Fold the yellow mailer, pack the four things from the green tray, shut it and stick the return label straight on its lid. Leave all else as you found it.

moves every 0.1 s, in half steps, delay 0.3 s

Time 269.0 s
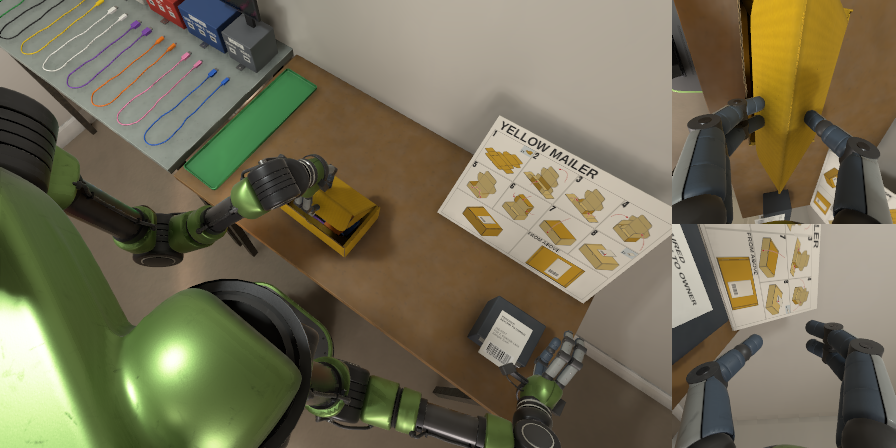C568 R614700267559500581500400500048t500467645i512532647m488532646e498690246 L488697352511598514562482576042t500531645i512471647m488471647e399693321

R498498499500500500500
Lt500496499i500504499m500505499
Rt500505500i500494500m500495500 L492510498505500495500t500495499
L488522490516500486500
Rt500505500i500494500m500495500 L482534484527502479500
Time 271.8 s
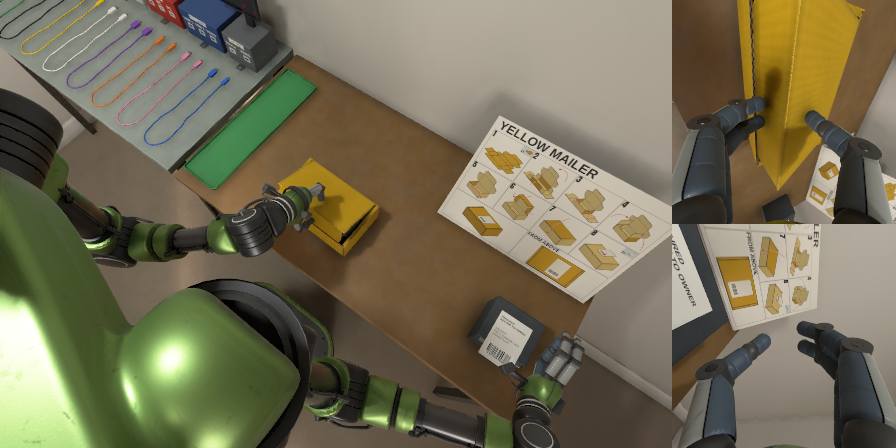C568 R614700267559500581500400500029t500477645i512522647m488522646e498690246 L483707347524593529559462571044t500533645i512472646m488472647e378693320

L492518492476500520500
L493518494473500523500t500496500
L497516497473500523500t500496499
L498516499473500521500t500495499
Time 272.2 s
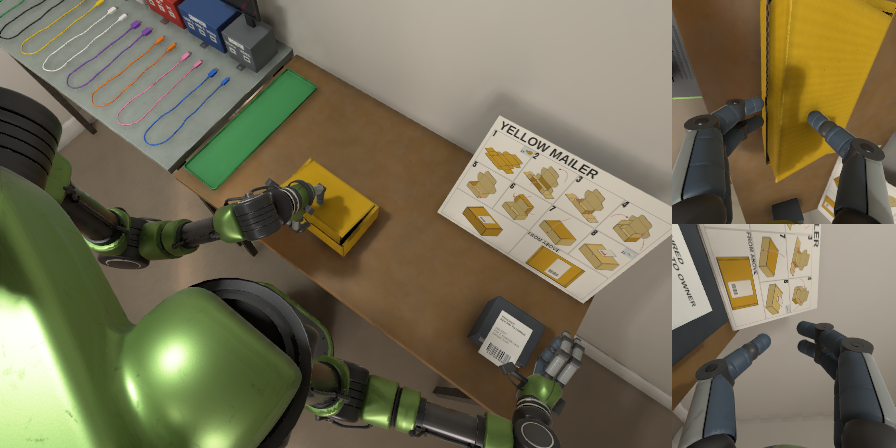C568 R614700267559500581500400500029t500477645i512522647m488522646e498691246 L481710345514598517563478575048t500535645i512470646m488470647e382693320

L498514499476500520500
L498512501479500517500
L496508501486500513500
hold
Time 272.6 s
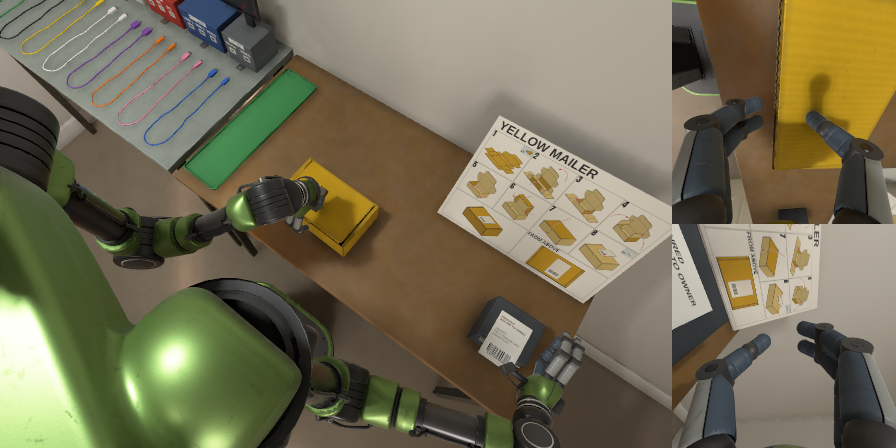C568 R614700267559500581500400500029t500477645i512522647m488522646e498690246 L481712345503600504564495576046t500533644i512470646m488470647e388693320

hold
L498500499
hold
Lt500500501
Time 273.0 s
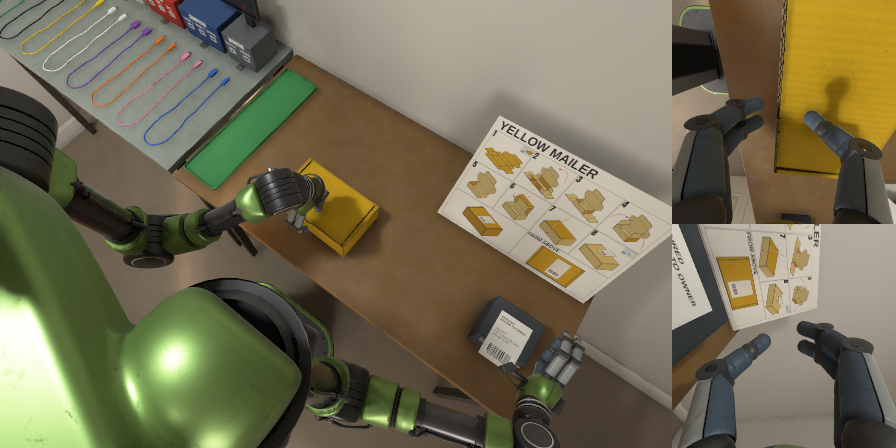C568 R614700267559500581500400500029t500477645i512522647m488522646e498691246 L481713345497600497564505576044t500531644i512470646m488470647e393693321

hold
Lt500501501
L498498499498500499500
L498486499t500502500
L498470499
L498450499t500501500i500499500m500498500
L498438499
L496450499
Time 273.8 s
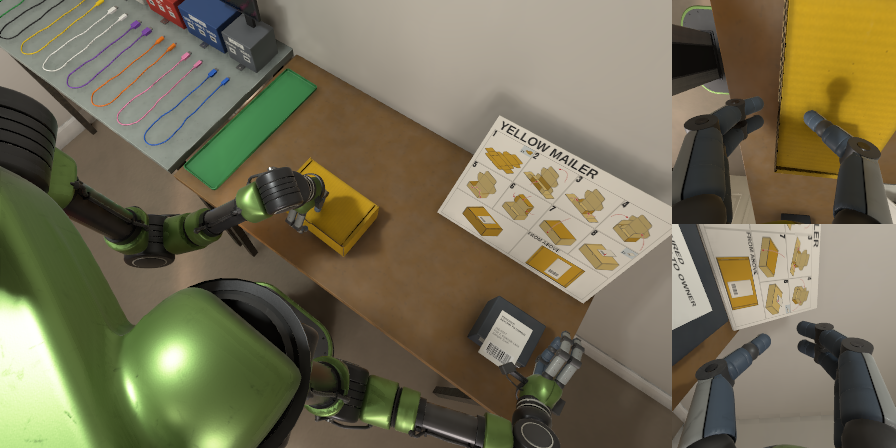C568 R614700267559500581500400500029t500477645i512522647m488522646e498691246 L480713345496600496564505576044t500531645i512470646m488470647e394693321

hold
Li500499500
hold
hold
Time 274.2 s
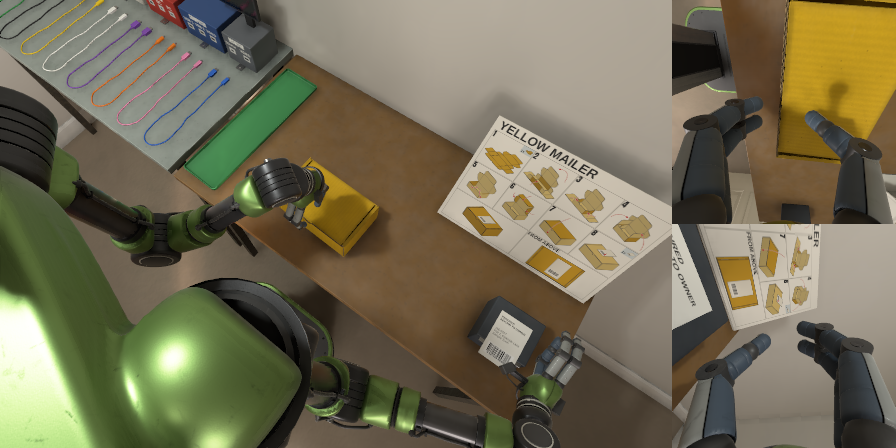C568 R614700267559500581500400500029t500477645i512522647m488522646e498690246 L481705345497600496564505576046t500532645i512469646m488468647e398693322

hold
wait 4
B497502500
B487507500
B474513500
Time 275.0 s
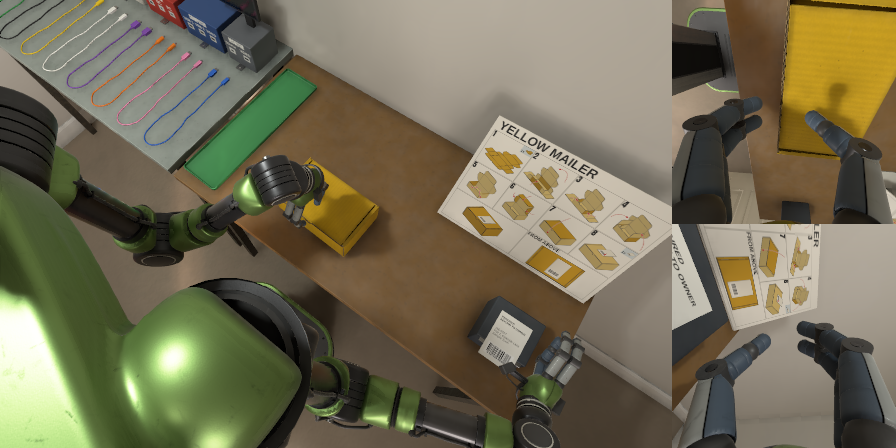C568 R614700267559500581500400500029t500477645i512522647m488522646e498691246 L480704345497600496564506576047t500532645i512468646m488468647e399693322

B462519500
L487494494 B453524500
B447527500
B447527500
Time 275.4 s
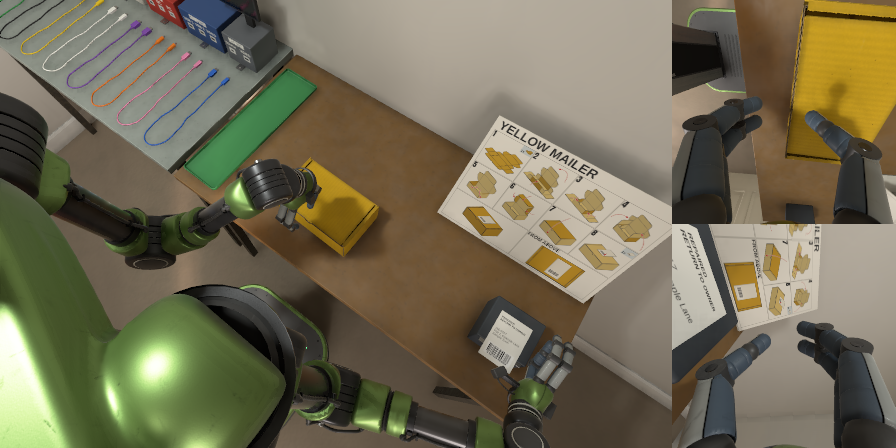C568 R605701263559500581500400500029t500477645i512522647m488522646e488691242 L471704340496600495564506576047t500532645i512468646m488468647e388693317

B452525500
B461520500
B472514500
B485507500
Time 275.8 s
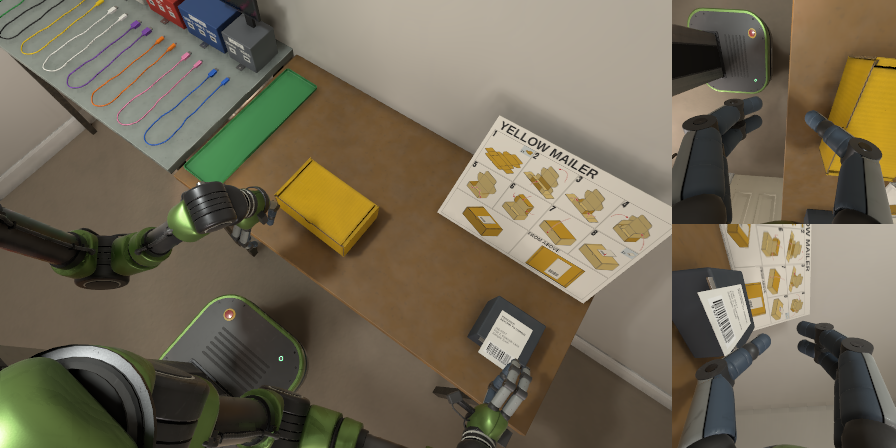C568 R581700252559500581500400500029t500477645i512522647m488522646e466691231 L447703329497600496564505576047t500532645i512468646m488468647e366693307

hold
hold
hold
hold
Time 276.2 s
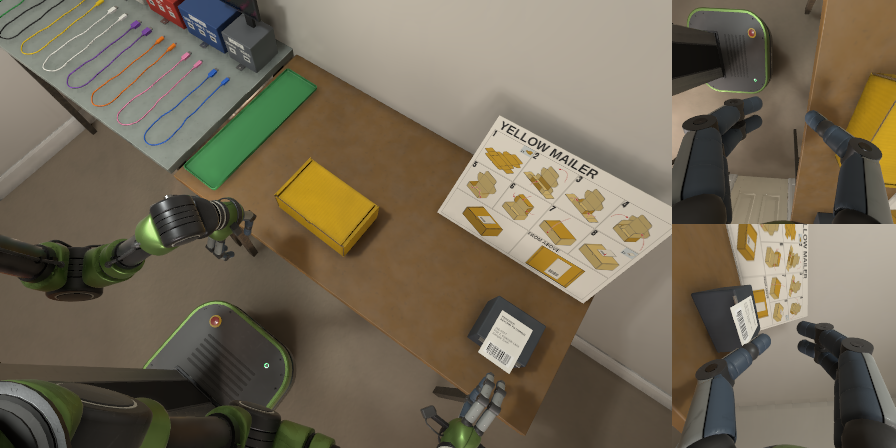C568 R573699248559500580500400500029t500477645i512522647m488522646e458690227 L440703325497600496564505576047t500532645i512468646m488468647e359693303

hold
hold
hold
hold
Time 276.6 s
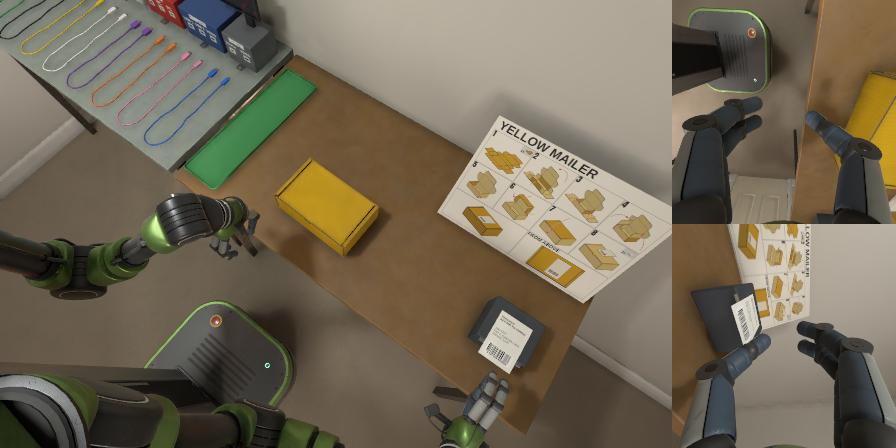C568 R574700249559500581500400500029t500477645i512522647m488522646e458691228 L441704326497600496564506576047t500532645i512468646m488468647e359693303

hold
hold
hold
R496500499 L498498506
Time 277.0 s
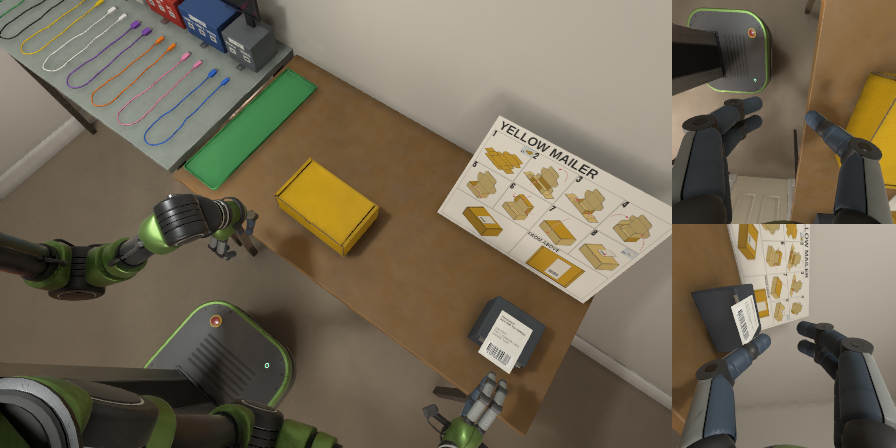C568 R574700248559500581500400500029t500477645i512522647m488522646e458690227 L441704326497600496564506576047t500532645i512468646m488468647e359693303

R499518502 L512492537
R505538504 L529488575
R507554504 L543482606
R509562505 L547482619
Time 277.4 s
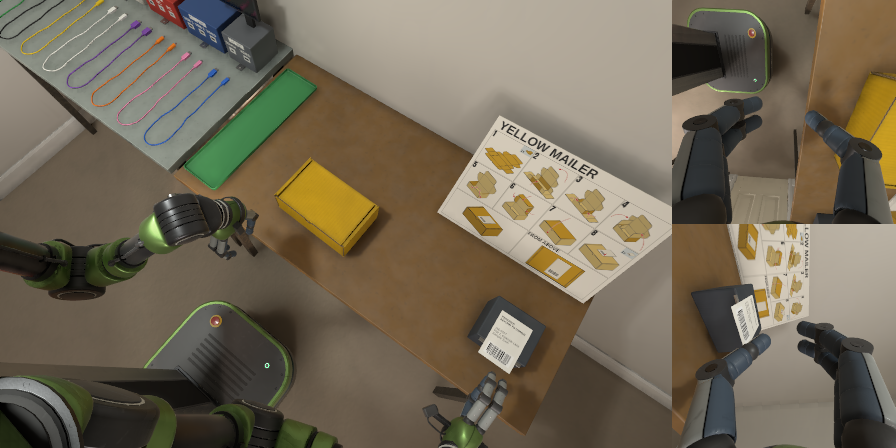C568 R574701248559500580500400500029t500477645i512522647m488522646e458691227 L441703327497600496564506576047t500532645i512468646m488468647e360693303

R510562509500502500500 L552482617499498496500
R513560514 L556486609498496491500
R518548524 L569490601496494486500
R524536534 L580494598493490481500
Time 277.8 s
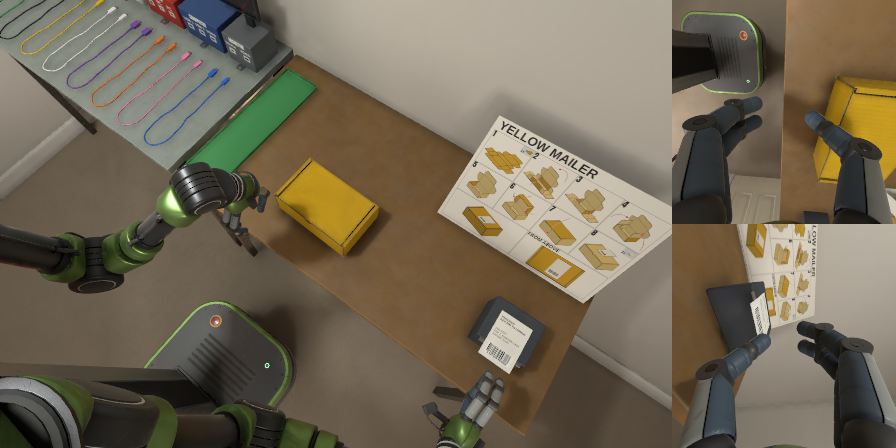C568 R576710249559500581500400500029t500477645i512522647m488522646e459690227 L449701344497600495564506576047t500532645i512468646m488468647e370690309

R531522544 L587496597491488479500
R533510547 L591496596490486476500
R523504536 L591496596491486474500
R513500520 L592496595491486474500
